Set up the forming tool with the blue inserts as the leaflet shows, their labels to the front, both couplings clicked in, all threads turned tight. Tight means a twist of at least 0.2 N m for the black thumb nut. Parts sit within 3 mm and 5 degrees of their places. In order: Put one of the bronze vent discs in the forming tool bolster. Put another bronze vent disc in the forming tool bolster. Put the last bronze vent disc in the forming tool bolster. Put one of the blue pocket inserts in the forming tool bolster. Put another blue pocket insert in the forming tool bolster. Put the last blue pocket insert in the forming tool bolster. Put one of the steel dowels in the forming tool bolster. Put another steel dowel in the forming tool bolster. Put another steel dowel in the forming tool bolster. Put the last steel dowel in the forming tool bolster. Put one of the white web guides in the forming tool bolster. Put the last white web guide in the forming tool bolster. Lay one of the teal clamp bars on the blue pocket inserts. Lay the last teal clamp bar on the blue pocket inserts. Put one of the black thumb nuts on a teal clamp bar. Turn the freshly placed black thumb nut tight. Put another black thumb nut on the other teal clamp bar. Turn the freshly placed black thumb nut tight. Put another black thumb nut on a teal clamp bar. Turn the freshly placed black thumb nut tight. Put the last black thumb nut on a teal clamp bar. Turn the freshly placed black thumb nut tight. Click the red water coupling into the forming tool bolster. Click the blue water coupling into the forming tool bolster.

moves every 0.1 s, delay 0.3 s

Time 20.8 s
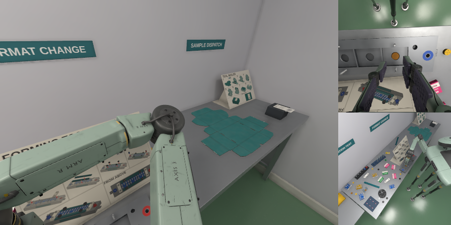C529 R427606273500600500413500451036e497553330

R502443536500523500500
R503445539500525500500
R503448544500526500500
R503456549500527499500
R503472558501528499500
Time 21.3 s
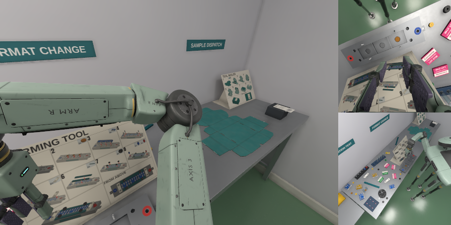C529 R428578285500600500402500480036e506540324

R504489564501528500500
R504499568501528500500
R504501569501529500500
R504501570501530500500
R505501570501529500500
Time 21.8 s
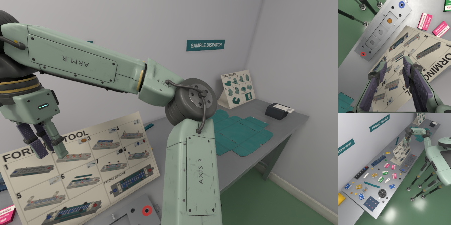C529 R430557313500600500405500531036e512532319

R505501569501528500500
R504501570501528500500
R504503569501528500500
R504509568502527500500
R504526558502526499500
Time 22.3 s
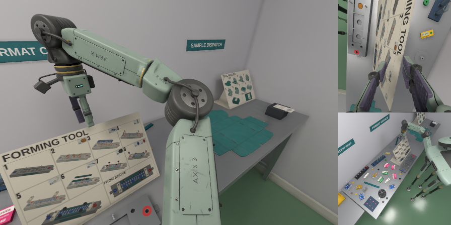C529 R432557344500600499427501569036e509533320

R503544547501524499500
R503557538501523500500
R502562532501522500500
R503562529502520500500
R501557525501517500500
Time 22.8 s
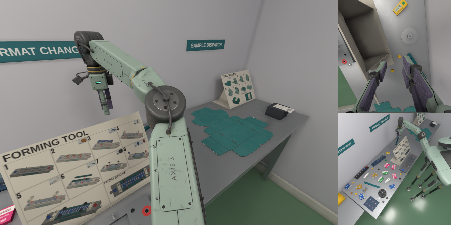C529 R434566378500600499470501595036e497539324

R501545519501512500500
R500534512501509500500
R500518506
hold
R500500501500500500500
